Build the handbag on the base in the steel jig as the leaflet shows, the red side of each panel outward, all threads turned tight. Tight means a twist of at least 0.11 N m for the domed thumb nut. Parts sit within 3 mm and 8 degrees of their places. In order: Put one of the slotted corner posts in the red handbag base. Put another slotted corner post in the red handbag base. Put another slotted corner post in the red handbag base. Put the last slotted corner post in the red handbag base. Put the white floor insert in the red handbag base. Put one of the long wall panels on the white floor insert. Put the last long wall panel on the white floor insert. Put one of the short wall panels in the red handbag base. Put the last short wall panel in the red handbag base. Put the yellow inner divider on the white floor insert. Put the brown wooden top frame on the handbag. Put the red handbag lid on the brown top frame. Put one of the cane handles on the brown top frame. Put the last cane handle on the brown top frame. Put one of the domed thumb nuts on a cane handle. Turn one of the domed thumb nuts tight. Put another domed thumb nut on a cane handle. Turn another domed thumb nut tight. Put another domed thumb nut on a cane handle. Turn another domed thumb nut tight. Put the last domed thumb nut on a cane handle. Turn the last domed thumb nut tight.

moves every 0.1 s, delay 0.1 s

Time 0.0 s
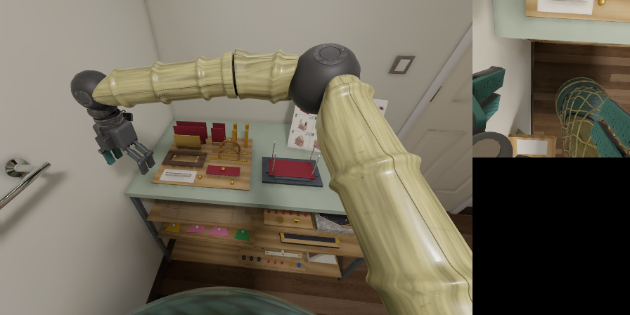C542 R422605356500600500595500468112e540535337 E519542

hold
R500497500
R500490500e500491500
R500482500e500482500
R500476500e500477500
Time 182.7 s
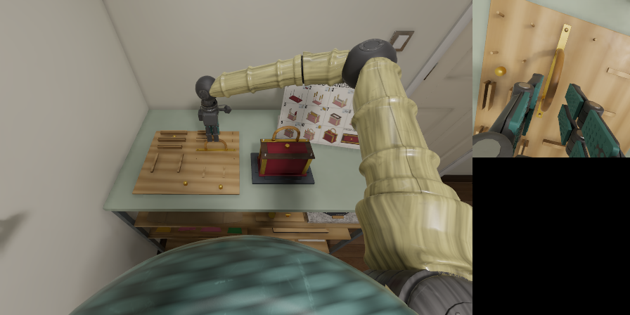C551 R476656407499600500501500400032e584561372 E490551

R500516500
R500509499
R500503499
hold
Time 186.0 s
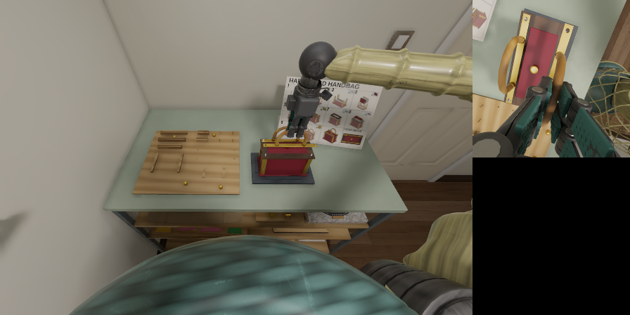C551 R552617370499600499501499400011e660553320 E490551

R501514499
R500511499
R499508499
R499505499
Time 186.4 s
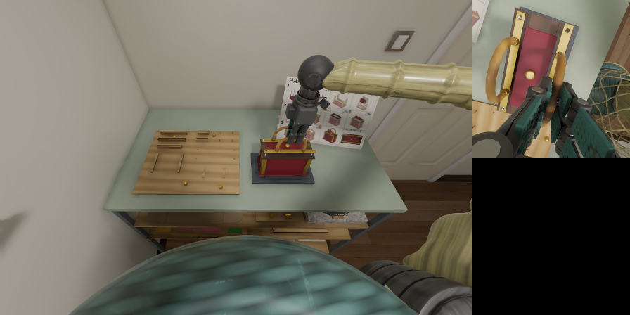C551 R553623370499600499501499400011e661556319 E490551

R500502500
R500501500
hold
hold
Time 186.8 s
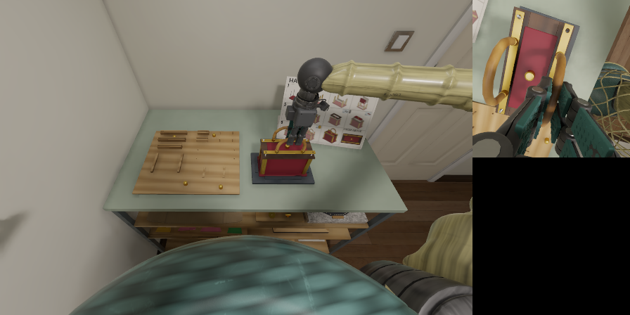C551 R553625370499600499501499400011e661556319 E490551

hold
R499500499
R499502499500499500500
R499503500
R499503500
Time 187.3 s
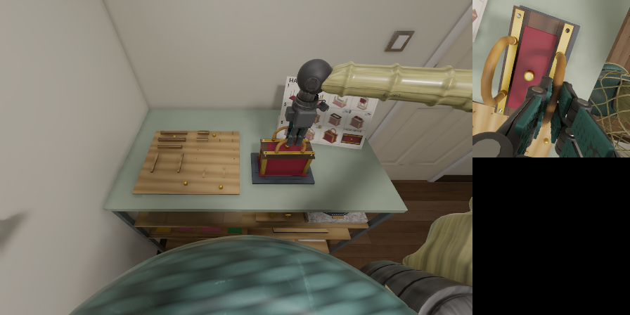C551 R553626370499600499502499400011e661556319 E490551

R499503500
R499504499
R500504499
R500503500
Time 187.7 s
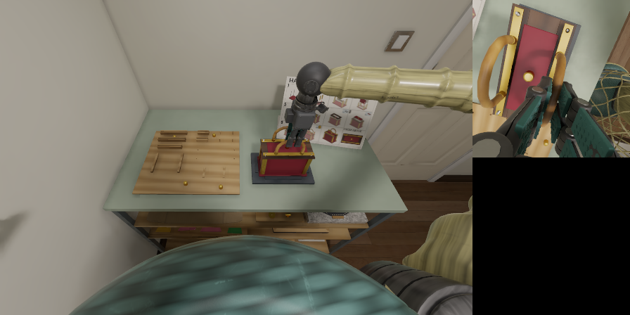C551 R553628370499600499502499400011e661557320 E490551

R500503500
R499503500
R499503500
hold
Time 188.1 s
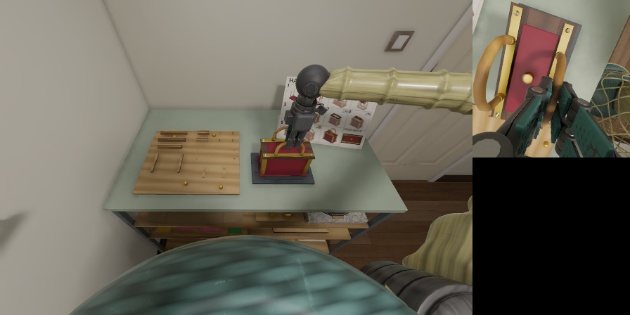C551 R553629370499600499502499400011e661557320 E490551

hold
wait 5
R499499499500500500521
hold
R500500500
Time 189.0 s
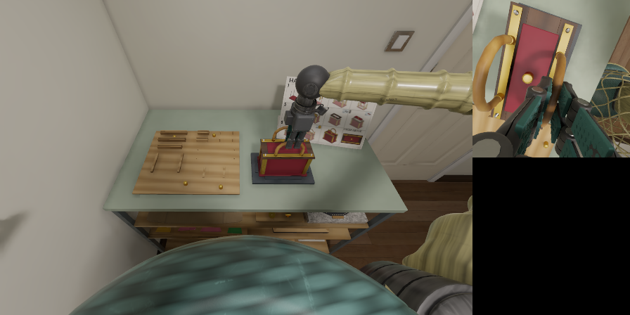C551 R552629370499600499502499400014e661557320 E490551

R500500500
hold
hold
R499488500
R497476499500498500500
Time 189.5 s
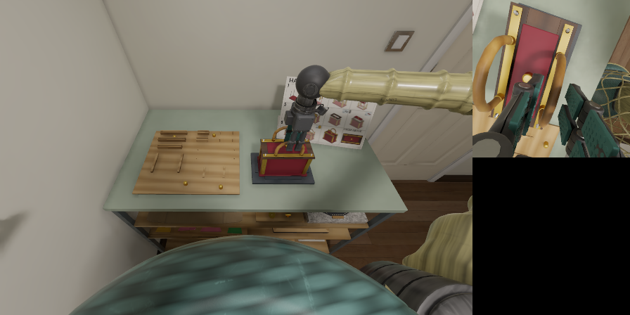C551 R553629370499600499502499400032e661558320 E490551

R484470495500490500500
R469474491500481500512
R453494488500471500500
R443514486500463500500e463492542
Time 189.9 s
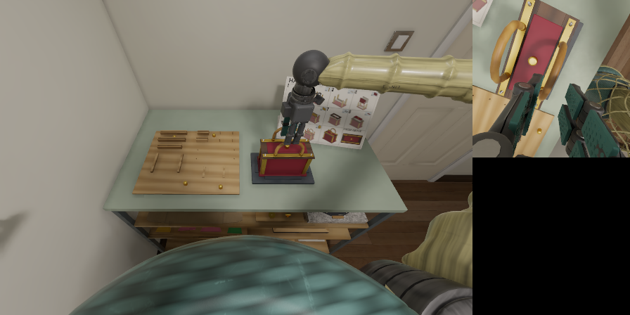C551 R546618368499600500517500401032e657552323 E490551

R440524484500461500500e457498546
R440526483500460501500e453500545
R440526482500460501500e448501544
R440527482501461501500e444504542
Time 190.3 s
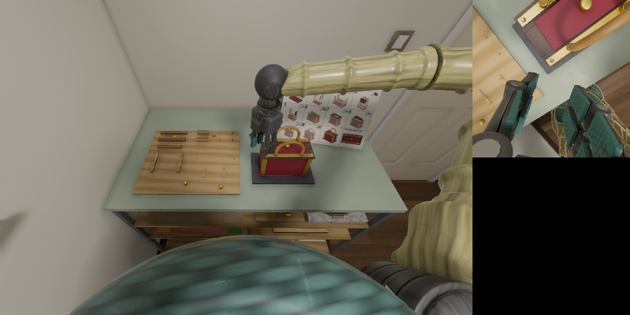C551 R521626361500600500568500427044e638549342 E490551

R442530483500462501500e443509539
R446533485500465501500e444514535
R456538487500471501500e452520529
R467541490500478501500
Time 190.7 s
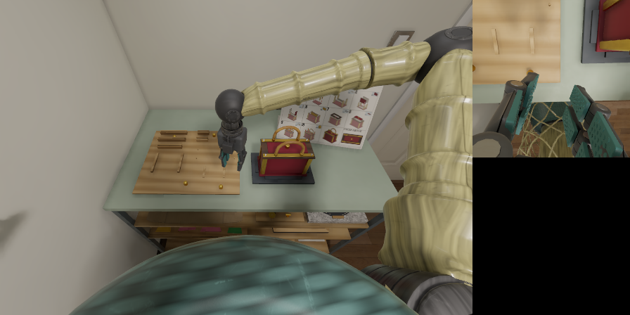C551 R496639354500600500597500476044e612552360 E490551

R479542493500486501500
R488540496500492501500
R494532498500496501500
R498524499501498501500e497516503
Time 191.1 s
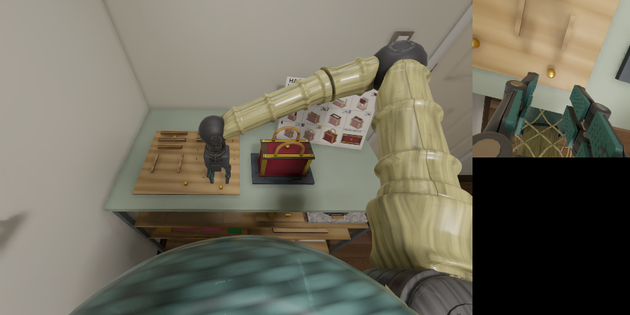C551 R486657351500600499600500500044e598562368 E490551

R499517499e499513501
R500511500e500507501
R500507500e501504501
R500504500e500504500
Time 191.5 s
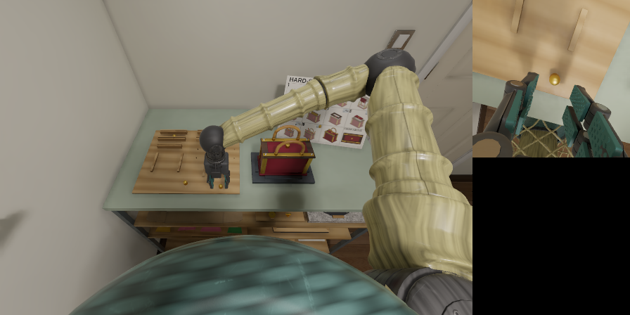C551 R485665351499600500600501502044e597566369 E490551

Re500502500
hold
hold
hold
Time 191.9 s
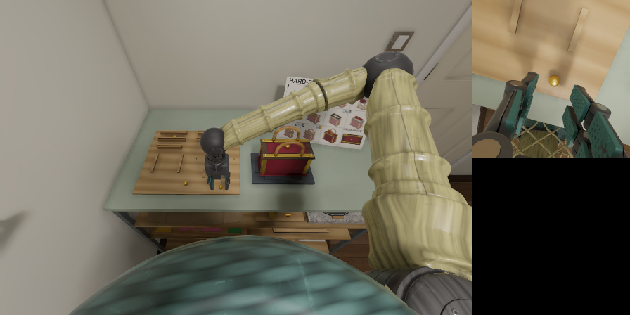C551 R485666351499600500600501501044e597567369 E490551

R500502501500497500484
R500505503500493500500
R500507504500490500500
R500509505500488500500
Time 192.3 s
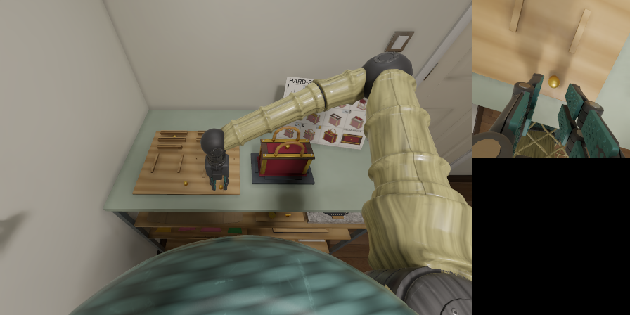C551 R485668351499600500600501507029e596568369 E490551

R500511505500487500500
R500512504500488500500e499507501
R500515502500493500500e499511501
R500516500
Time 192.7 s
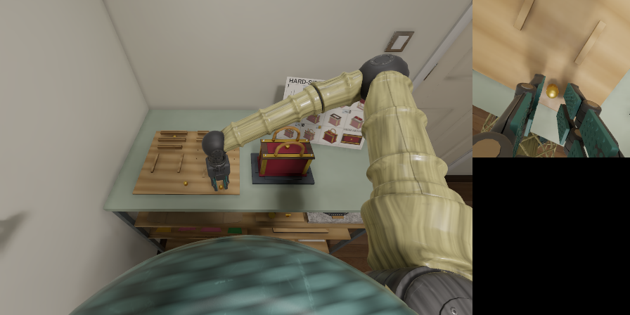C551 R485672353499600500597501525028e596570369 E490551

R500510499
R500502500
hold
R500500500500500500472
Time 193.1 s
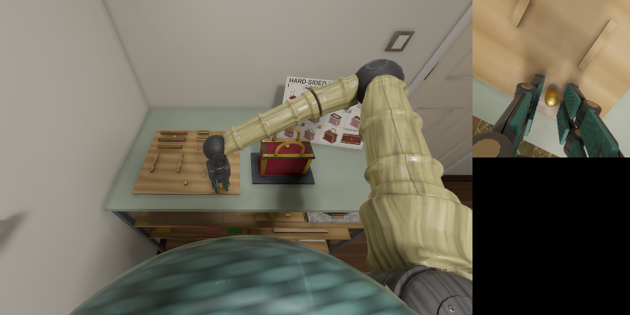C551 R485676354499600500596501527028e595572370 E490551

hold
hold
hold
hold
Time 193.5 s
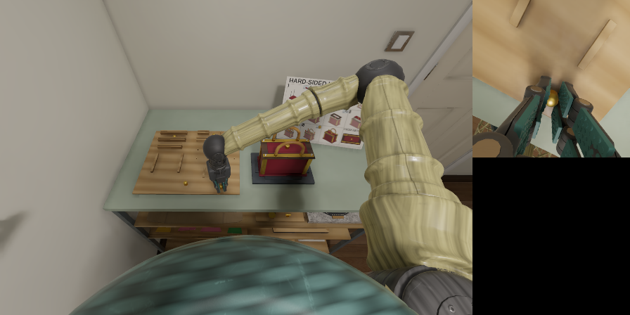C551 R486676354499600500596501527013e595572369 E490551

hold
R500489500
R501475500
R505460502500497500500e513476494
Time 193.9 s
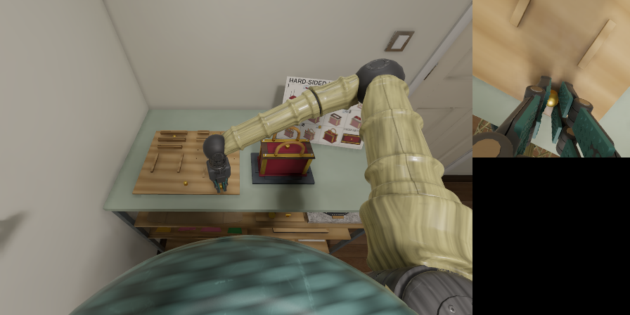C551 R486675354499600500596501527013e595571369 E490551

R511449504500494500500e521472490
R523446508500490500500e533469483
R534450512500485499500e541473478
R543458515499480499500
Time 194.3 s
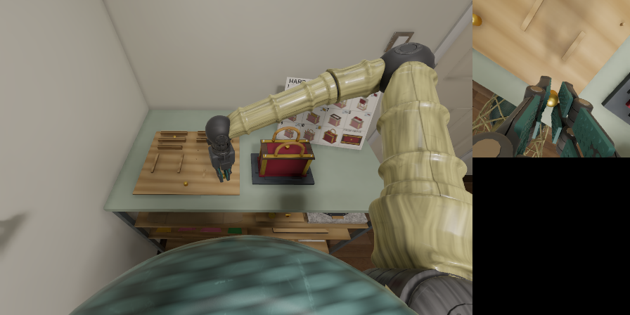C551 R491655356499600501594501535013e605559365 E490551

R548465518499477499500
R549471518500477499500
R547474517500478499500e545496468
R543479515500480499500e540501470
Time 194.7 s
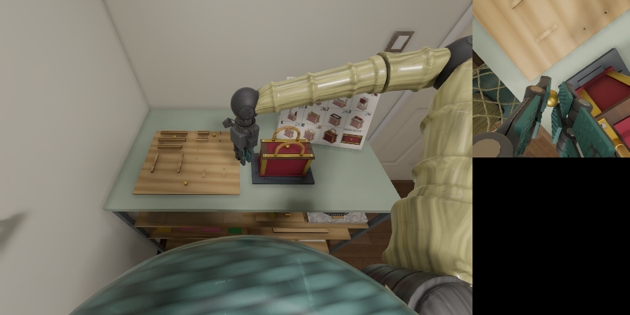C551 R511639363499600500578501563013e627552351 E490551

R537485514500482499500e531502475
R528496510500486499500
R520506507500491499500
R511512504500495499500
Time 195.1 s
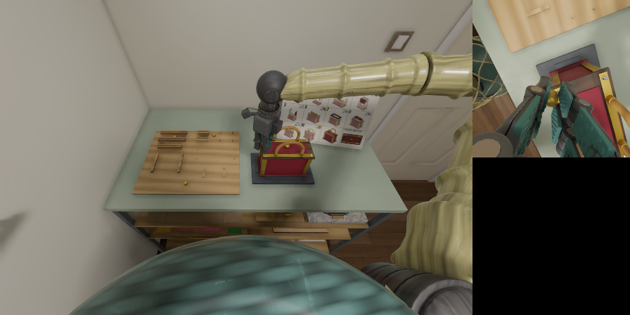C551 R527632369499600500558501581013e642553340 E490551

R505512502500497499500
R501510501
R499507500
R499505499
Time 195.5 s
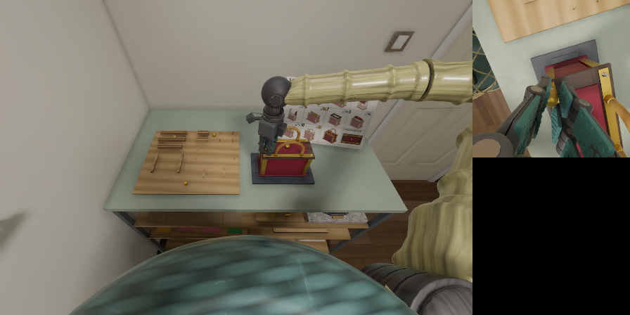C551 R530637370500600500554500584013e644555339 E490551

R500503500
R500501500
hold
hold
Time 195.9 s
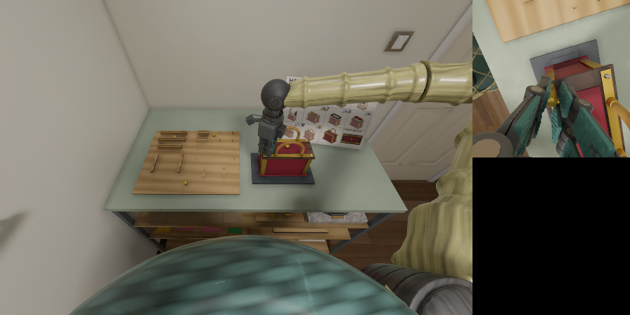C551 R530639370500600500554500584013e643556339 E490551

R500501500
R500503500
R499504500
R499503500
R499503500
